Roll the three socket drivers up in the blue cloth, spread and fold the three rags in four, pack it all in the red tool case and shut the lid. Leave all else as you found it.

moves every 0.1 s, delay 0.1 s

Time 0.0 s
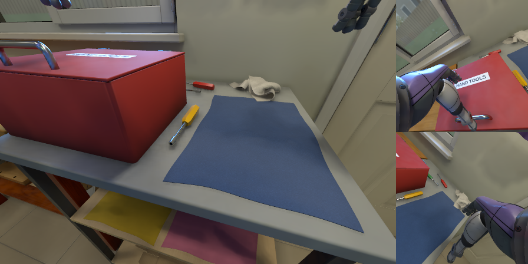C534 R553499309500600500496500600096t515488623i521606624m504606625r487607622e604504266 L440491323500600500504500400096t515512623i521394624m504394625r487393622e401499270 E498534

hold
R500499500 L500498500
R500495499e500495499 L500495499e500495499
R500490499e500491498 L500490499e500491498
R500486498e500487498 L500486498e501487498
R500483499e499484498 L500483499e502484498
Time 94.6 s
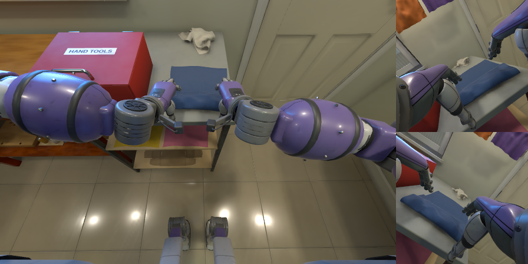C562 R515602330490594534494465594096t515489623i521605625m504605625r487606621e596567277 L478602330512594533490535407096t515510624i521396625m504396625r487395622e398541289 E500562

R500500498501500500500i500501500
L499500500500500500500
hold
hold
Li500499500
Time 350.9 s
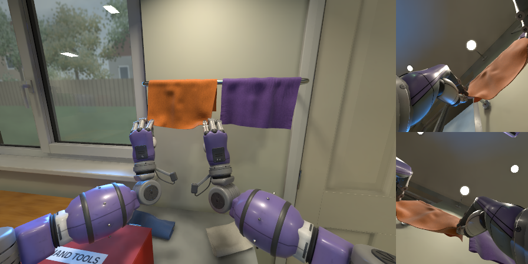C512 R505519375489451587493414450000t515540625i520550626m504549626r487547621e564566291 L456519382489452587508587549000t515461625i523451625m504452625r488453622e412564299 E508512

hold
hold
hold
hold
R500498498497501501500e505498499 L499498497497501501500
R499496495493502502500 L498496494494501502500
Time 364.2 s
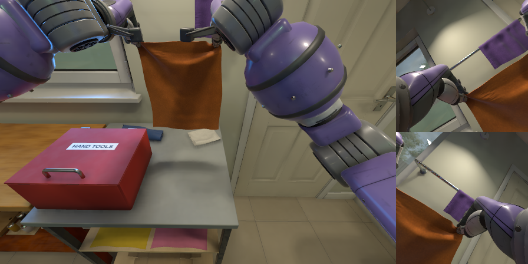C536 R510512371500564577500423564000t515541625i520551626m504549626r487546621e565549301 L457512372500564577500577436000t515459625i523451625m504451626r488453622e395525282 E500536

R509512509498500500500 L509512509
R509513509 L508513509499500500500
R508515509499500500500 L509515509499500500500
R508516509499500500500 L509516509498500500500
R508517509498500500500 L508518509498500500500e507503506
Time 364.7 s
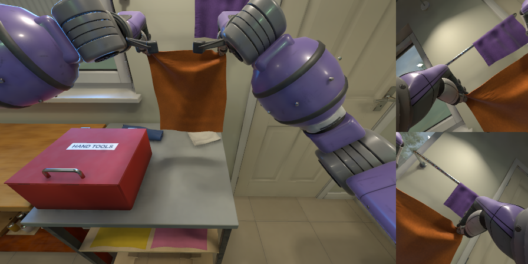C536 R515518376500566575500425566000t515541625i520551626m504549626r487546621e569553300 L462518376500566575500575434000t515459625i523451625m504451626r488453622e399527286 E500536

R508518509498500500500 L507518509
R507518509498500500500 L507518509499500500500
R507519509 L507519509498500500500
R507518509499500500500 L507517508498500500500
R506518508498500500500 L506517508
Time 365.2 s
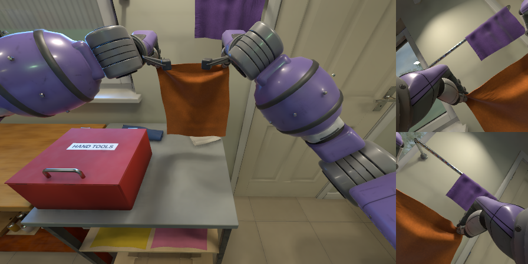C536 R519528380500568573500427568000t515541625i520551626m504549626r487546621e571558297 L466528381500568573500573432000t514459625i523451625m504451626r488453622e402530290 E500536

R505517507 L505516507499500500500
R505515506499500500500e506504496 L504516507
R504514506499500500500 L504515506499500500500
R504512506 L504513505499500500500
R502512504499500500500 L503511504499500500500
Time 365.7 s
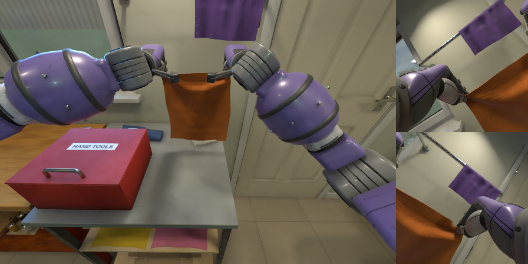C536 R522536384501570572500428570000t515541625i520551626m504549626r487546621e574561295 L468536384500570572500572430000t514459625i523451625m504451626r488453622e405534292 E500536

R502509503 L501508504
L500505502
R500501501
hold
hold
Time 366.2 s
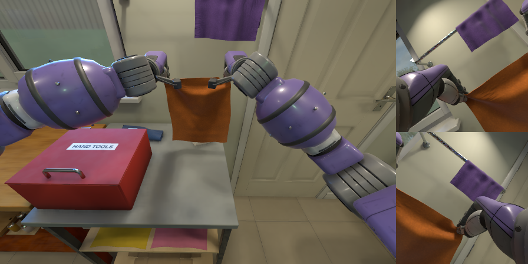C536 R522540386501570571500429570000t515541625i520551626m504549626r487546621e574563295 L469540386500570571500571430000t514459625i523451625m504451626r488453622e406536293 E500536

hold
hold
hold
hold
hold
